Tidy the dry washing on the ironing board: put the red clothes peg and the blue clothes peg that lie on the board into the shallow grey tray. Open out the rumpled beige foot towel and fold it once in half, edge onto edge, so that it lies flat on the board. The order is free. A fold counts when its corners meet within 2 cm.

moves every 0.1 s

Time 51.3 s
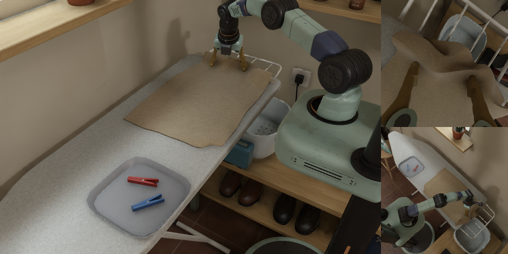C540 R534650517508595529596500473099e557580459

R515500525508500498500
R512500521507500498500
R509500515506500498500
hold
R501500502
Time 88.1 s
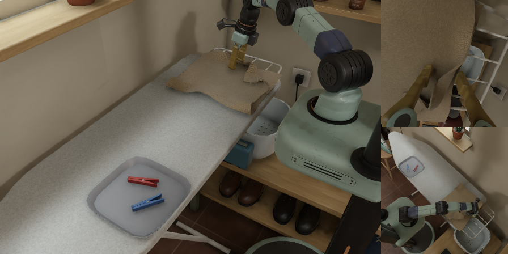C540 R540647518486598511553498585050e567580465

R504472500501500500500
R504459492500500498500
R502455481499500496500
R500457472497500494500
R499458468496501493500
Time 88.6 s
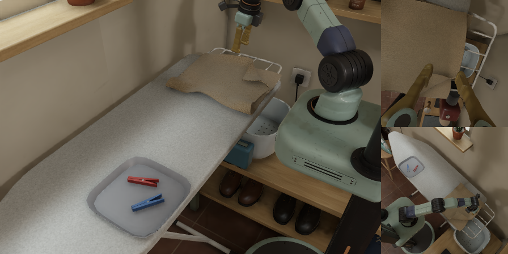C540 R542627512491599510553496585050e568567459

R499459468497501492500
R500463471497500493500
R500468474497500494500
R500474479497501495500
R499480483497500496500
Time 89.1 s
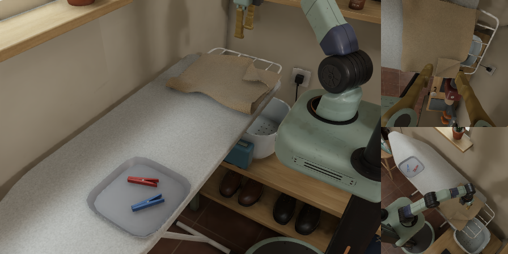C540 R541610498501600507553493585050e566558450

R499487489
R500492493498500498500
hold
hold
hold
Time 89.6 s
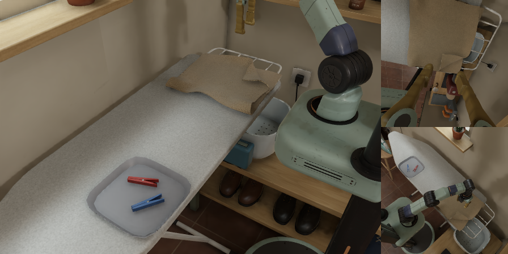C540 R541605494505600505553493585050e565558450

R493510495500515501540
R486521490501529502540
R482526488501535503540
R482525488500536503540
R483525489500536503540
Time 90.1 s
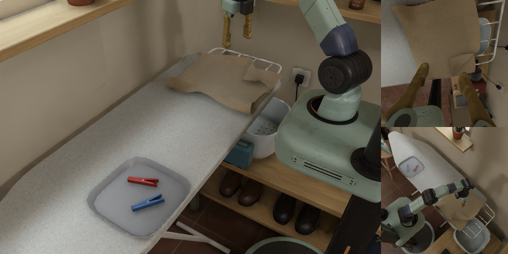C540 R535614490504600503585495552079e563557447

R483525489500536502521
R483525489500536502500
R482525489500536502500
R482525489500536503500
R483525489499535503500
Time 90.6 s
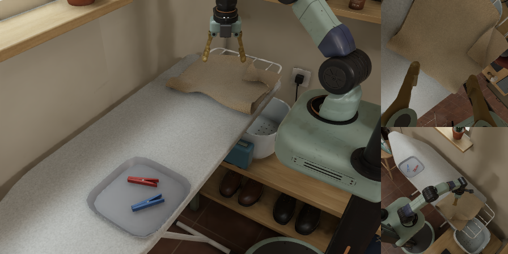C540 R526628484502600502599498489100e558559446

R484526489499533502500
R486528490499530501500
R491533494500520501500
R495536497500510501500
R498533500
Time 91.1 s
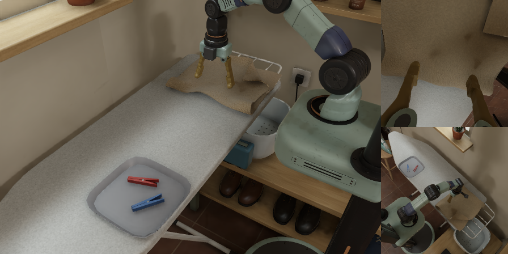C540 R520645479501600500585499448100e553565447

R500527500
R500515500
hold
R500504500
hold
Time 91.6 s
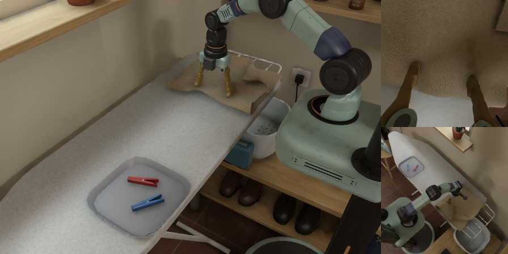C540 R519651479500600500585500447100e552568449

R500504499
R495504492
R488504484
R483504478
R481504476
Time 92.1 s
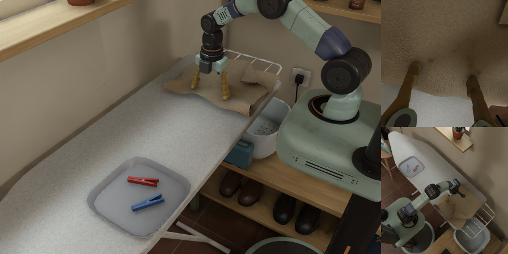C540 R516651474500600501585500447100e550568446

R480504475
R481504477
R487504484
R493504492
hold
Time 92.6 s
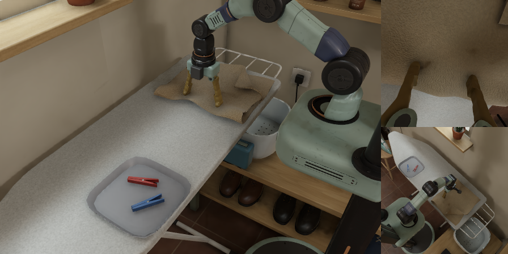C540 R511651467500600501585500447100e547568442

hold
R489504489
R481504480
R477504475
R477504475
R477504476
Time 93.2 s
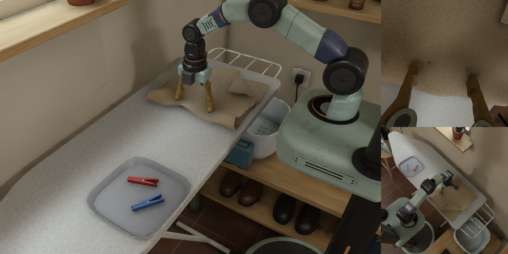C540 R503651459500600501585500447100e543570438

R477504476
R477504476
R478504476
R482504481
R487504486
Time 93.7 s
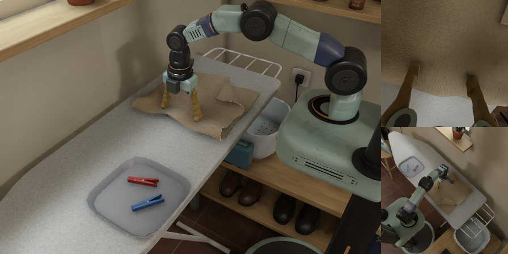C540 R495651449500600501585500447100e538575432

R491504492
hold
R496504497
hold
R496503497499500500490
R497489498500499500490
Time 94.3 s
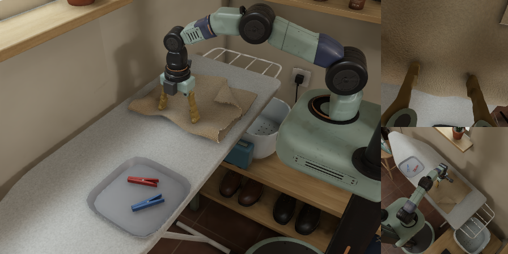C540 R493651447500600500585500447100e538576432

R498470498500497500490
R503466502500489500500
R511475506500479500460
R517486509500471500460
R518492511500466500460
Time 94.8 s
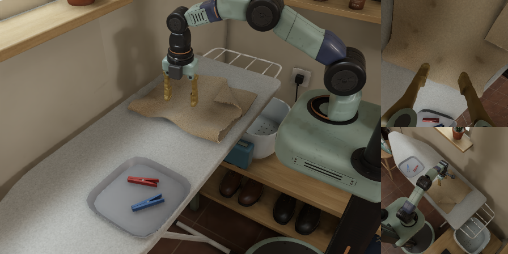C540 R496639449499600500596501472051e542567432

R517495511500464499460
R517496510500464499464
R518496509500464499500
R518496509500465500500
R517496509500467500500
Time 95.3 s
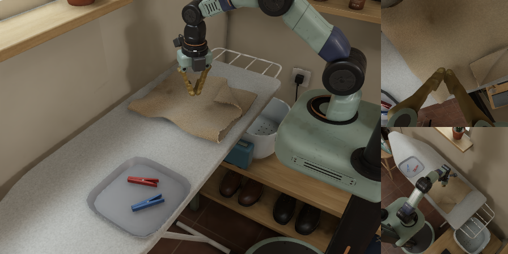C540 R505636454499600500593501536000e549560434

R515496509500470499500
R512497507500474499500
R509498506500479499500
R507499504501486500500
R504499502501491500500
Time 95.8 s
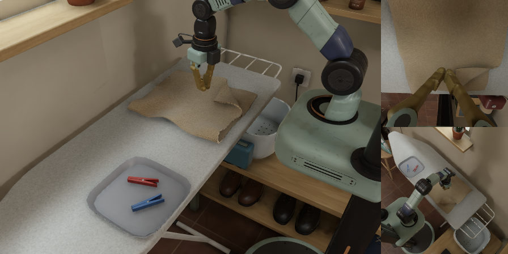C540 R511635458500600500570500572000e552557435

R502499501
hold
hold
R502515501
R503530502
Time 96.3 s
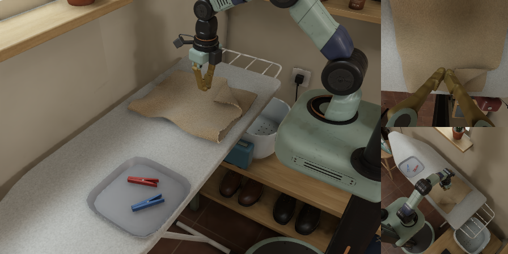C540 R512637458500600500567500574000e552557435

R504535502
R505531502
R512520504
R519509505500499500500
R523502506
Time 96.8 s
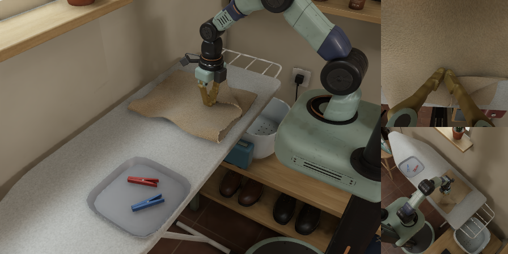C540 R517650460500600500567500575000e551560438

R524500507500500500500
R524499507
R524499507
R525499507
R525498507
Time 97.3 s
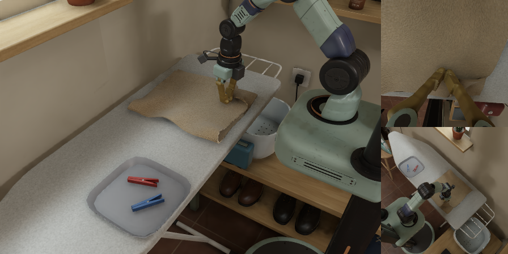C540 R530650464499600500567501575000e558555440

R524498507
R524499507
R524499506
R524499507
R524500507
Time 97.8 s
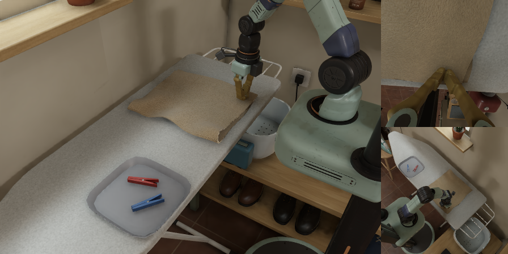C540 R542649467499600500567501575000e565552442

R523501507
R519501506
R514500504
R507500502
hold
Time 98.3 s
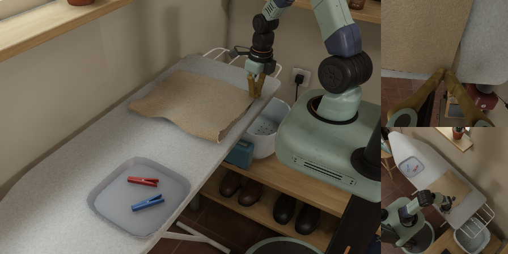C540 R551649470500600500567500575000e569551443

R500500500
hold
R499497500
R495480500
R489463499500501500500
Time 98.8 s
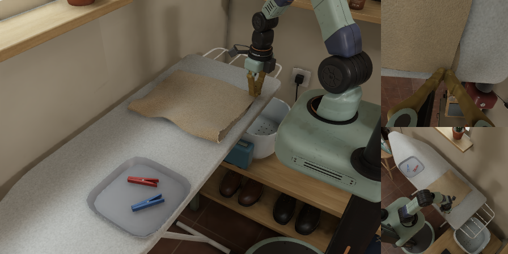C540 R550646470500600500567500574000e570550441

R480463492
R473472485500502500500
R474479483
R480484484499501500500
R487489488499501501500
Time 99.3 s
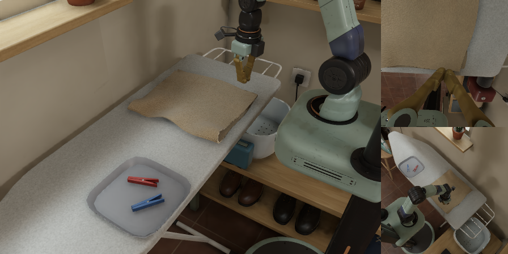C540 R539631463501600501569499573000e570546432

R493493493
R497497497
hold
hold
hold
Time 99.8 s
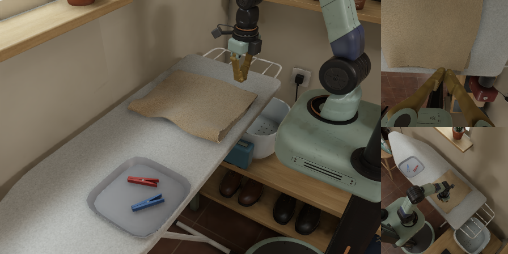C540 R537630461500600500569500572000e570545431

R500520496500501500500
R499538493500502500500
R500539494
R501530497500501500500
R501526499
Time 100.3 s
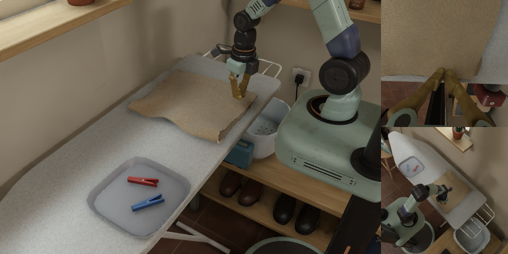C540 R537644459500600500571500571000e564549436

R501523501
R504514508
R507504515
R509500520
R509500521
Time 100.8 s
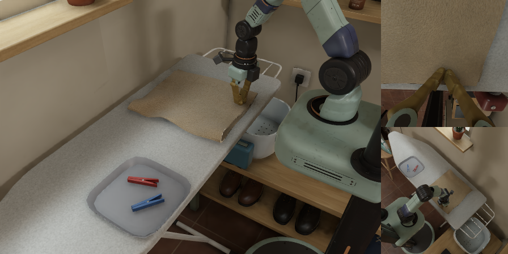C540 R539650463500600500571500571000e562553441

R506501514
hold
hold
hold
hold
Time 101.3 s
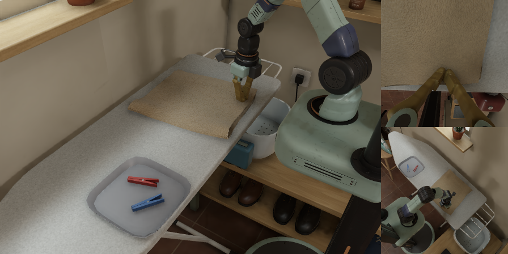C540 R541651467500600500571500571000e563553442

R499484502
R496468504
R492468507
R488478508
R488486507
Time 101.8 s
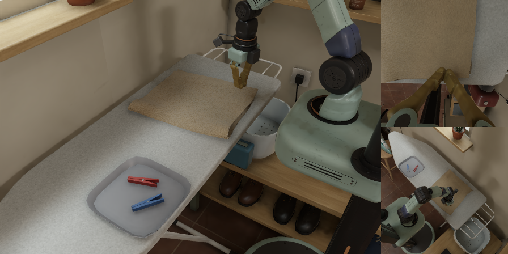C540 R539640469500600500571500571000e565550439

R492492505
R497496502
hold
hold
hold
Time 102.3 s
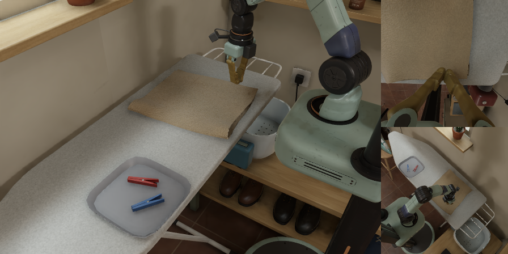C540 R536637471500600500571500571000e565551439

R477502508503498504500
R455503516505497507500
R445503518507496508500
R445503518507496509500
R445502518507496510500
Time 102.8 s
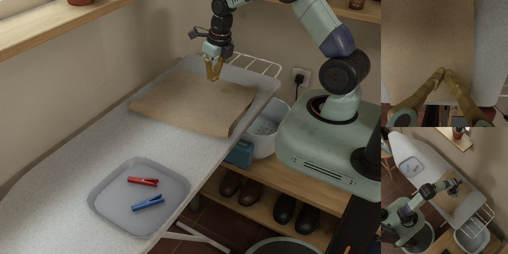C540 R518638476491599507567501574000e556558442

R445502518508496510500
R445502519508496510500
R448504518508496510500
R461510513506497507500
R476516508504498505500
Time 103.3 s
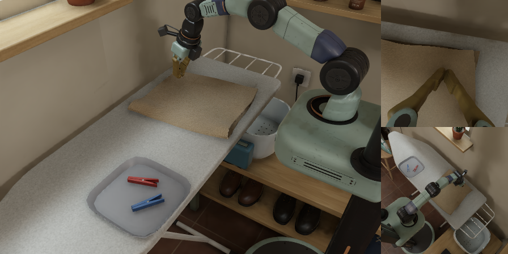C540 R490641486475595518562501579000e545575446

R489522504
R497523503
R503515509501500501500
R508506517502500500500
R511501521503500501500
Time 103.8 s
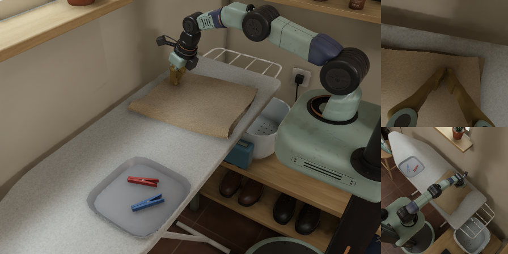C540 R488650490472594521561501579000e544582448

R511500520504500501500
R507499513
R503500505
hold
hold
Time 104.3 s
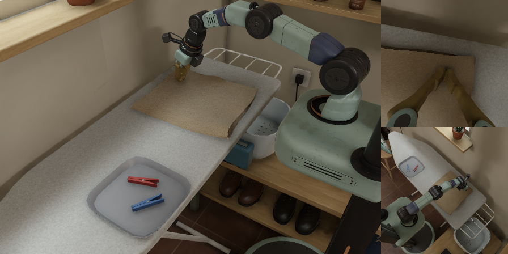C540 R491649495471593524561498579000e546581450

R503485498500501500500
R507471496499501499500
R511470493496503497500
R514479492494505495500
R511488494494505496500
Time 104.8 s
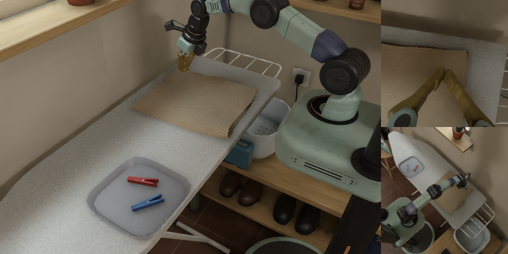C540 R496639493476595521564500576000e548574448

R507493496496503497500
hold
hold
hold
R512486488497498495540
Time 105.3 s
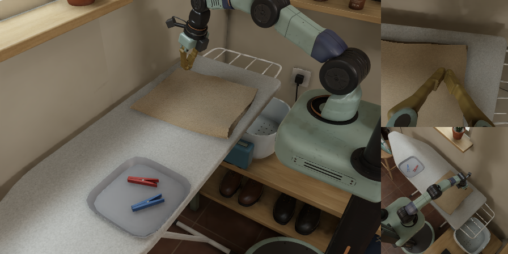C540 R497637492479596518566500575000e548573448

R523471475494496491540
R528464469492495489540
R529465468492495489540
R529465469492494489540
R528466469491494489540
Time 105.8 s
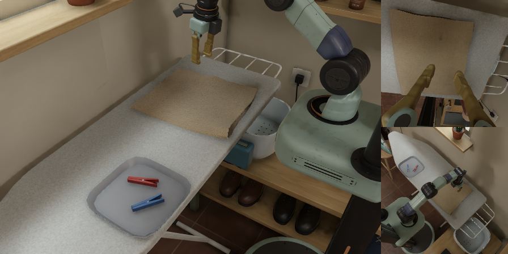C540 R509622479493600507561499579042e553560442

R526469472492495489540
R523473475493496491540
R519478479494496492500
R515482484495497494500
R510488490496498496500
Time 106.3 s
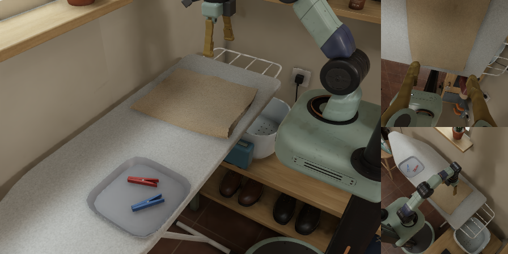C540 R522606466509599495554499584100e557555438

R506493493497499497500
R503497497
R501499499
hold
hold
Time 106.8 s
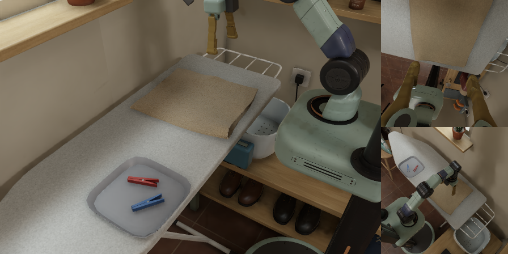C540 R523604464512599493553500585100e556555438

hold
hold
hold
hold
hold
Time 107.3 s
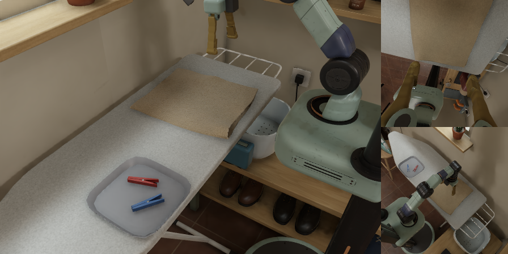C540 R523604464512599493553500585100e556555438

done
